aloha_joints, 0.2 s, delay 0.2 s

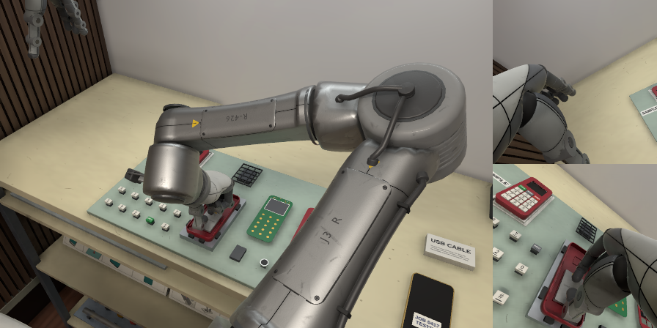R joints 112 50 -95 123 -108 78 -70, 504 -70 39, 0 0 -100, 98 -18 0, 2, tips 17 37 121, 19 63 122, 7 47 79, -11 44 70. L joints 87 68 -34 113 83 -107 60, 595 263 323, 0 0 -100, -100 0 0, 104, tips 9 10 133, 25 -112 135, 7 -113 135, -11 -113 131. Torso joints 555. Camera 25 -299 628, 73 23 -65, 32 -95 2
[1.511, 1.193, -0.600, 1.981, 1.452, -1.876, 1.050, 1.00, 0.009, 0.010, 0.133, 0.025, -0.112, 0.135, 0.007, -0.113, 0.135, -0.011, -0.113, 0.131, 1.955, 0.864, -1.666, 2.144, -1.884, 1.364, -1.218, 0.02, 0.017, 0.037, 0.121, 0.019, 0.063, 0.122, 0.007, 0.047, 0.079, -0.011, 0.044, 0.070, 0.555]

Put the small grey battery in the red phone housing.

[1.511, 1.193, -0.599, 1.981, 1.452, -1.876, 1.050, 1.00, 0.009, 0.010, 0.133, 0.025, -0.112, 0.135, 0.007, -0.113, 0.135, -0.011, -0.113, 0.131, 1.953, 0.871, -1.668, 2.145, -1.887, 1.361, -1.222, 0.04, 0.017, 0.036, 0.122, 0.019, 0.065, 0.123, 0.007, 0.047, 0.080, -0.011, 0.044, 0.071, 0.555]
